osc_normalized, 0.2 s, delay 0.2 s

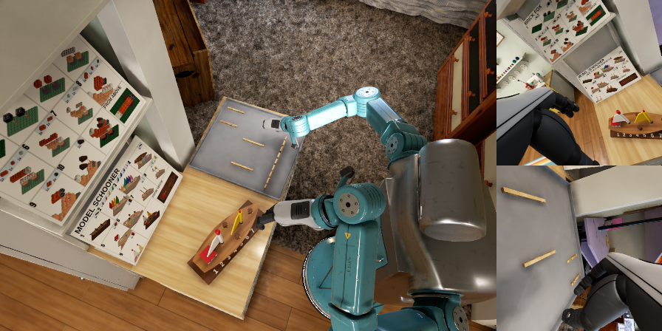R 474 -524 121, -5 -58 -81, 99 -10 2, 15, tips 15 25 125, 15 68 126, 6 44 74. L 448 71 571, 0 0 -100, -100 0 0, 96, tips 15 12 123, 21 -106 124, 4 -106 125. Base. Camera 522 294 1273, 4 -47 -88, -100 -7 0

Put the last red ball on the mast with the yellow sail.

[-0.112, -0.145, -0.154, 0.007, 0.001, -0.095, 0.69, 0.000, 0.000, 0.000, 0.000, 0.000, 0.000, 0.000, 0.000, 0.000, 0.000, 0.000, 0.000, 0.000, 0.000, 0.000, -1.00, 0.000, 0.000, 0.000, 0.000, 0.000, 0.000, 0.000, 0.000, 0.000, 0.000, 0.000, 0.000]
